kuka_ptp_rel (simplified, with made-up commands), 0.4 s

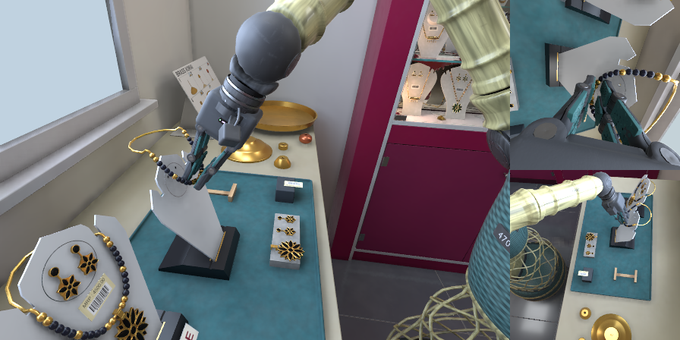R joints 143 13 46 105 -70 -50 -9, 764 37 207, 46 -1 -89, 88 -11 46, 12. Torso joints 494. Base. Camera 624 441 457, 9 -86 -50, -99 -13 4

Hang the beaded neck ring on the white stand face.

PTP_REL {A1 -1.62, A2 0.07, A3 -1.18, A4 1.24, A5 -3.19, A6 2.82, A7 -2.38}
GRIP(0.0)
